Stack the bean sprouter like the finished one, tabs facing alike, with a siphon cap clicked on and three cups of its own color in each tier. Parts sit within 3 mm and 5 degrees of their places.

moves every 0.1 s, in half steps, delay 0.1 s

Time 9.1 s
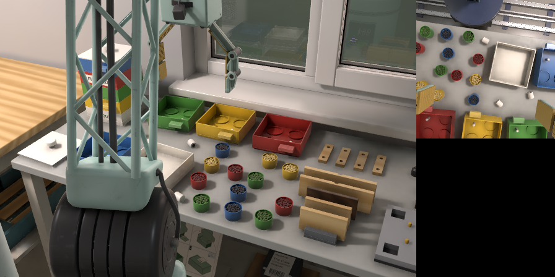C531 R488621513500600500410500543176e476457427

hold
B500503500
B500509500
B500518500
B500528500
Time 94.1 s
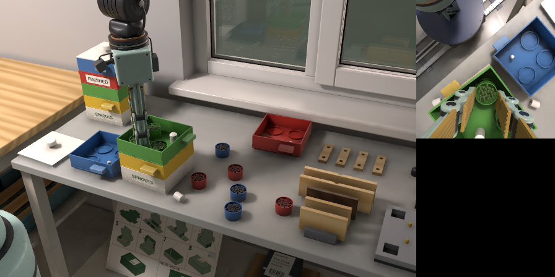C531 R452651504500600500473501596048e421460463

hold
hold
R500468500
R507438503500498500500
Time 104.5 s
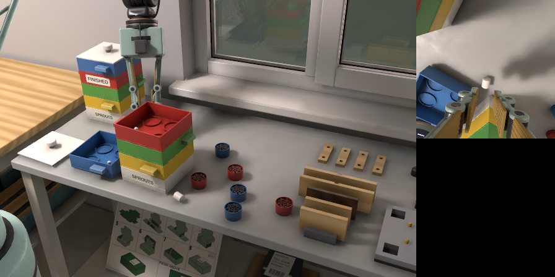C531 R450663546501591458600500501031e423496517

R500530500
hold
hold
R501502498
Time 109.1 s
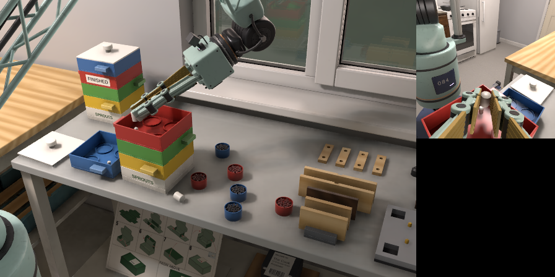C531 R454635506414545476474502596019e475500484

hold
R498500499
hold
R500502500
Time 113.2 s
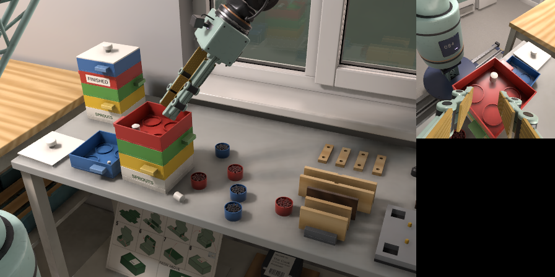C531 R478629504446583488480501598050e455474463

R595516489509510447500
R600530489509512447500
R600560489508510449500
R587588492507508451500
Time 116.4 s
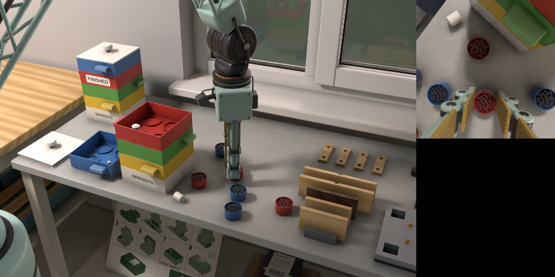C531 R510673500500600500491500600041e466484469

R500456500
R497424501500498500500
R495404502499496502500
R483390503499494502500
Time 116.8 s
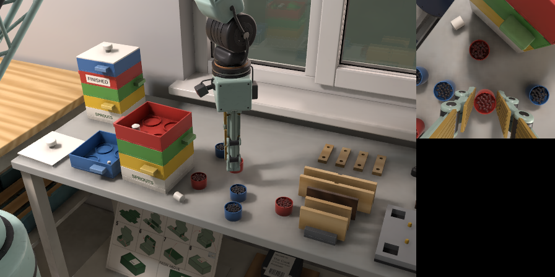C531 R510662501500600500490500600041e457476463

R472390507499492502500
R456394510499490502500
R440402514499490502500
R421416518499490502500
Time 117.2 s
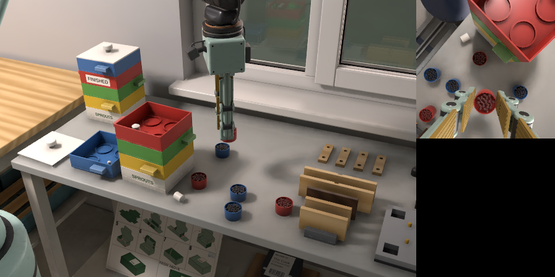C531 R502639502501600500484500599041e438463454

R408430522498490504500
R397452523498490504500
R394472524500490504500
R407502521500490504500
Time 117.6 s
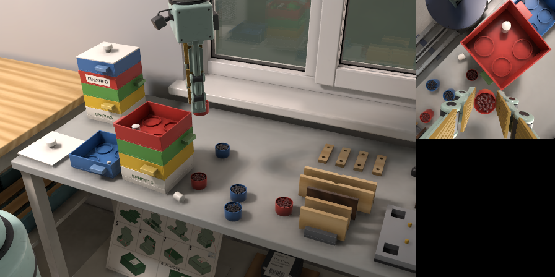C531 R483625507502600499477501597041e420456449

R429520516499492506500
R461522508501496507500
hold
R498502499
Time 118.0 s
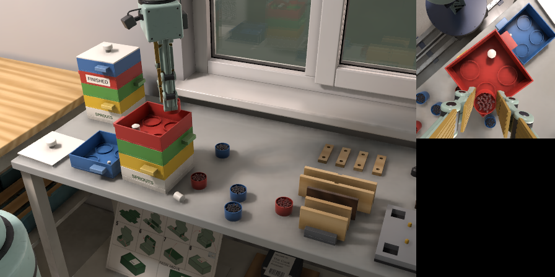C531 R470628509501600499473501596041e418455450

hold
hold
hold
R500518500
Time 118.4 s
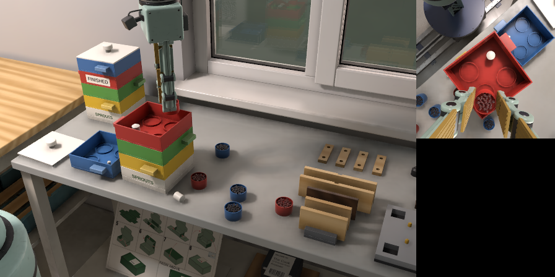C531 R470628509499600500473500596041e418455451

R500536500
R502544501
R500538500
R500532500
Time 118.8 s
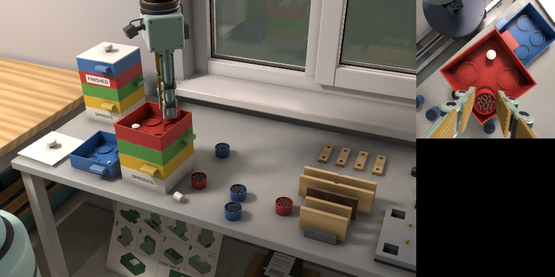C531 R470635509499600500473500596041e423458456

R500524500
R500514500
R500508500
R500504500
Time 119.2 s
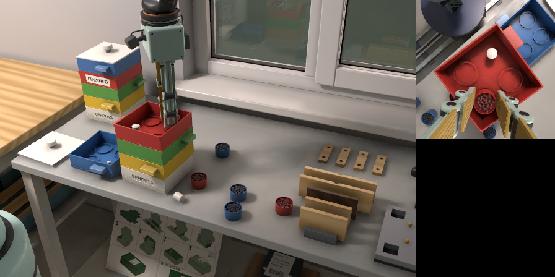C531 R470640509500600500473500596041e425460458

hold
hold
R500502500500500500510
R500502500500500500506
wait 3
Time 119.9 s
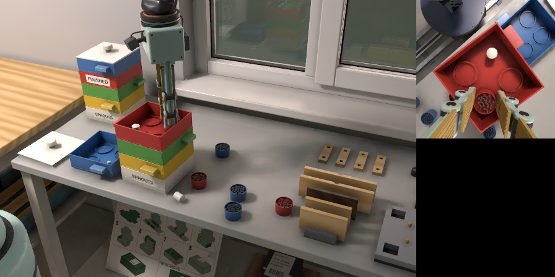C531 R470640509500600500473500596041e425460458

hold
hold
hold
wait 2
R500466500
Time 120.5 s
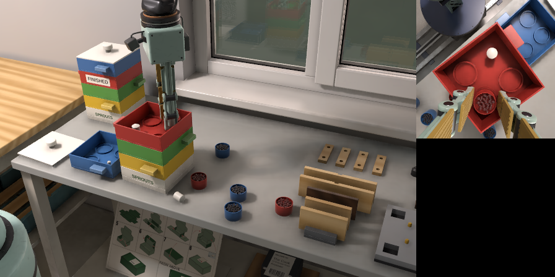C531 R470640509500600500473500596047e425460458

R503436497500504500500
R518422480500528500500
R542438462500554500503
R558458445500568500500
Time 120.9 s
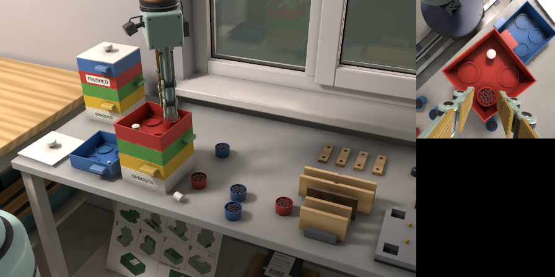C531 R473628507500600500486500599047e419455448

R565488440499572502500
R554538450497572501500
R537580467496572498500
R519604482496574498500
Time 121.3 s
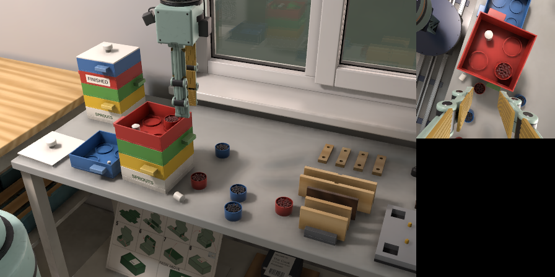C531 R485629496498600501538500593050e428457447

R510608489497570497500
R504610495499542497500
R501610498499514497500
R500602500
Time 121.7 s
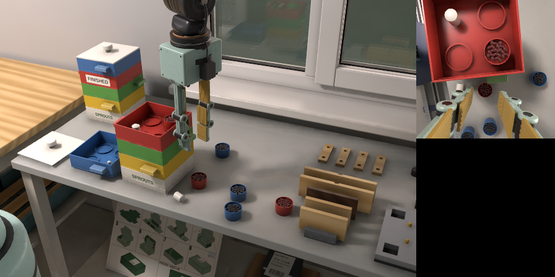C531 R487653494498600500571501571050e444467459

R497584501
R498548499
R499516497501500498500
hold
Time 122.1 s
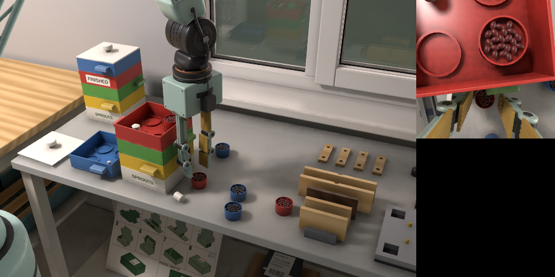C531 R487667494499600500571501571050e452474466

R500500500
R500502500
R500512500
R501524498
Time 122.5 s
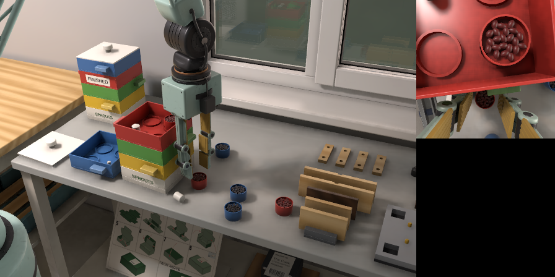C531 R487667494500600500571500571050e452474466

R500528500
R500522500
R500514500
R500508500
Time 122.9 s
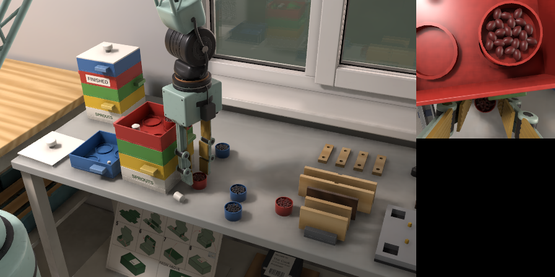C531 R487673494499600500571501571050e456477469

R500504500
hold
hold
R500500500500500500487
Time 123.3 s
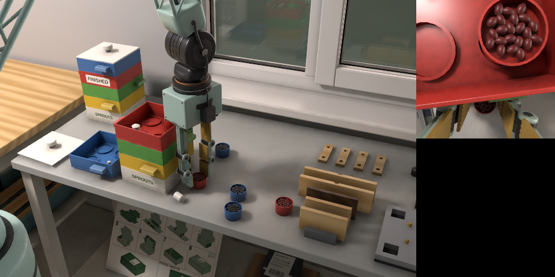C531 R487673494500600500571500571050e456478469

hold
hold
hold
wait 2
R500480500
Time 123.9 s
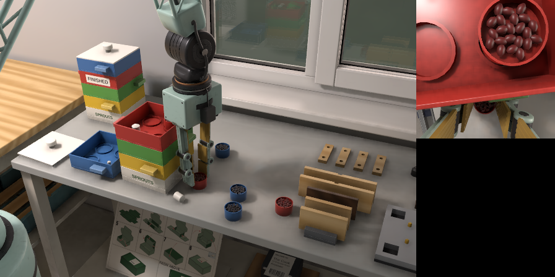C531 R487673494500600500571500571040e456478469

R500456500
R500424500
R500402500
R500384500
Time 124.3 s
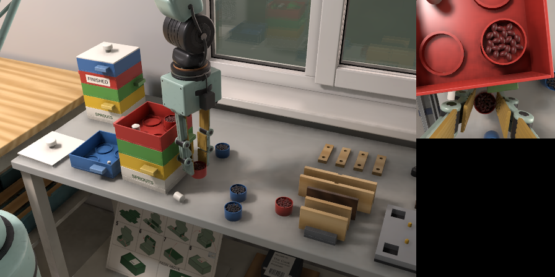C531 R487659494500600500571500571040e446469460

R500382500499502502500
R498380499499508502500
R495380502499516502500
R480386504499528502500
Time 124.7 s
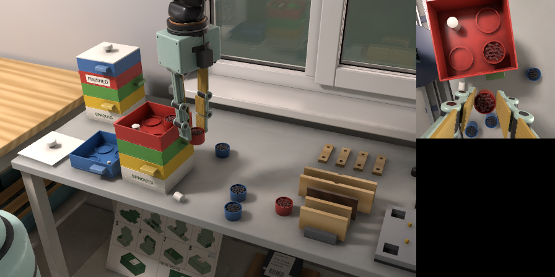C531 R486633494500600501575499566040e428457446

R459400507499538502500
R428452513499544502500
R407506516499544502500
R413542517499538502500
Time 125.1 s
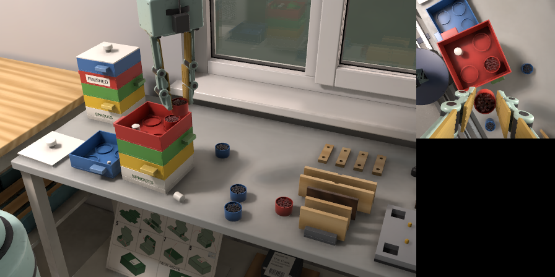C531 R473622496502600500591499541040e413451440

R431546510500530504500
R462532507502518505500
hold
R498500499
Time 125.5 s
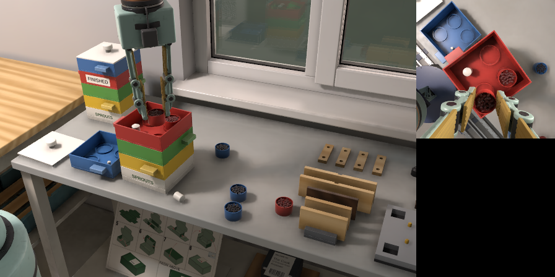C531 R463628498501600500596499527040e412452443

hold
hold
hold
R498518499
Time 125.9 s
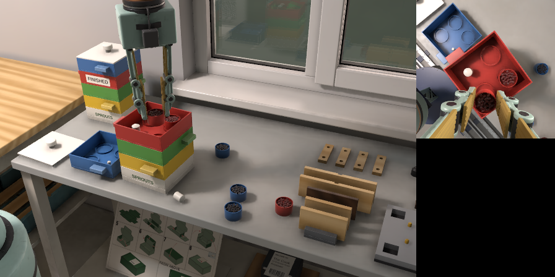C531 R463628498500600500596500527040e413452443

R498536499
R500546500
R500540500
R500532500
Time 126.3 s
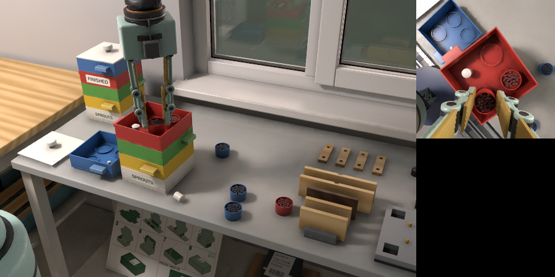C531 R463636498500600500596500527040e418455448

R500522500
R500514500
R500510500
hold
